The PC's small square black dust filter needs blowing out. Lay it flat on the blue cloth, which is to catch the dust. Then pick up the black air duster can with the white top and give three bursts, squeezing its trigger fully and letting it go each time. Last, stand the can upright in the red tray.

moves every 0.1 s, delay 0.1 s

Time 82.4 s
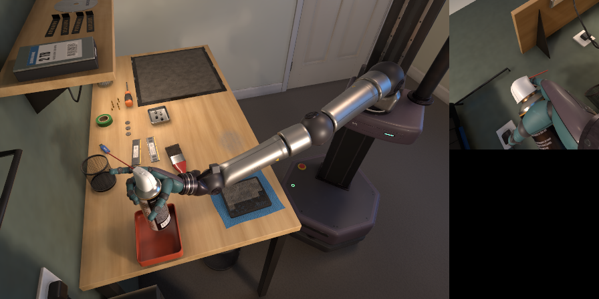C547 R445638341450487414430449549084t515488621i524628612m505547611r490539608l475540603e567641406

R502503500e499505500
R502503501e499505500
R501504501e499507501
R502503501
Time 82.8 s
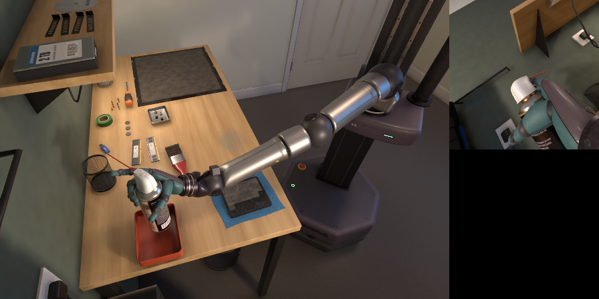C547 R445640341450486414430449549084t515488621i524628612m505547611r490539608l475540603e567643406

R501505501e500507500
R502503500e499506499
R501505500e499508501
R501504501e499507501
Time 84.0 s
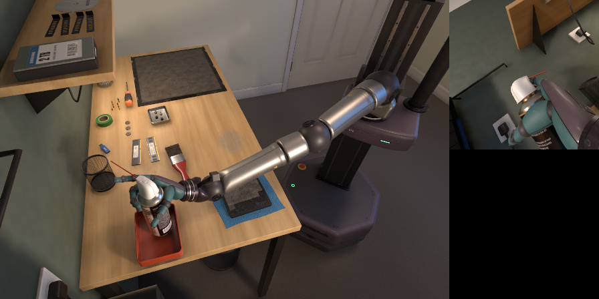C547 R445646341450486414430449549084t515488621i524628612m505547611r490539608l475540603e567650406

R502502500
R501503501
R501501501e499504501
R501502501
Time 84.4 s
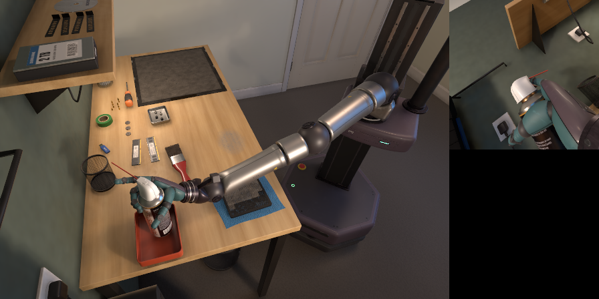C547 R445647341450486414430449549084t515488621i524628612m505547611r490539608l475540603e567651406

R502498501
hold
hold
R501498501
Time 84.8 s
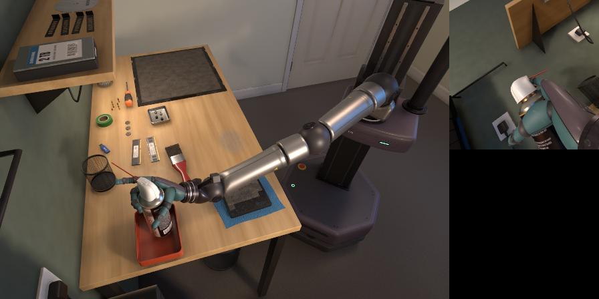C547 R445647341450487414430449549084t515488621i524628612m505547611r490539608l475540603e568650406

hold
Rt494495498m499506506r499506506l506509504
Rt494489495m498514509r499514509l506516506
Rt494484491m499513507r499514509l506516505
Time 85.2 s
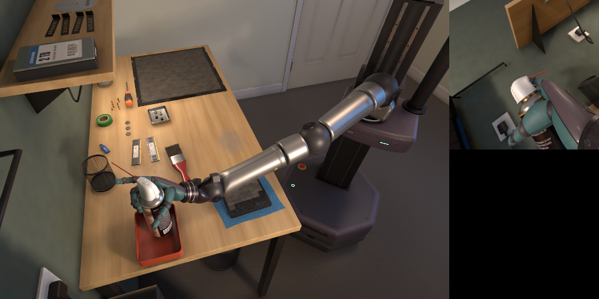C547 R445647341450487414430449549090t512484619i524628612m504550614r489542611l476545606e568651406

Rt497487491m499515507r500516507l504516503
Rt501491495m499516506r500516506l502516502
Rt512496500m500517505r500517505l501516501
Rt516499503m500517504r499517504l501516500
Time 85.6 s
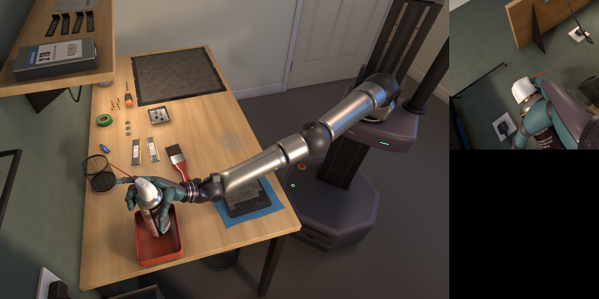C547 R445647341450487414430449549096t510468611i524628612m502571624r489564622l478566611e568650406

Rt515500502m499518502r499518502l500516499
Rt506502502m499518501r499518501l500516498
Rt500502501m499516499r498518499l499516496
Rt497502501m499515498r498518498l499515495
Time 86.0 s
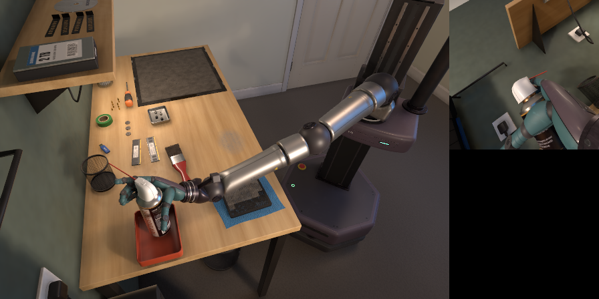C547 R445647341450487414430449549096t526469614i524628612m502594627r488588625l477586610e568650406

Rt497501501m499513496r498518496l499512495
Rm500511496r499513497l499511495
Rl499507496
Rt502501500m500503499
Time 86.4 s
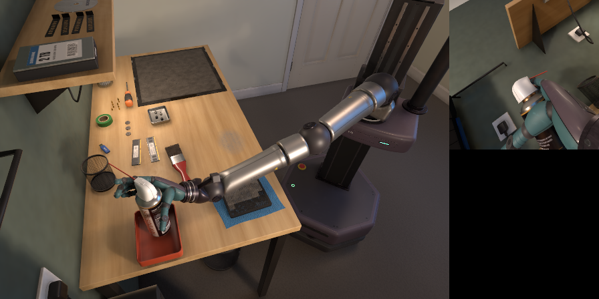C547 R445647341450487414430449549096t523471615i524628612m501610623r486609621l476600604e568650406

Rt503501500
Rt503502501
R501499501499500500500
R502499502498500498500t501501501
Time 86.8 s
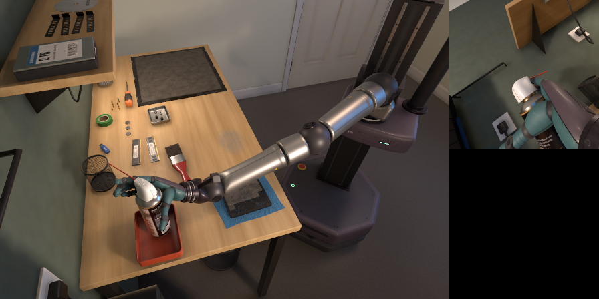C547 R445647341450487414430449549096t526472616i524628612m501611622r486610621l476600604e568651406

R502499503497500496500t503502500
R502499504497500495500t503502500
R502501506496500493500t503501500
R503502509495500492500
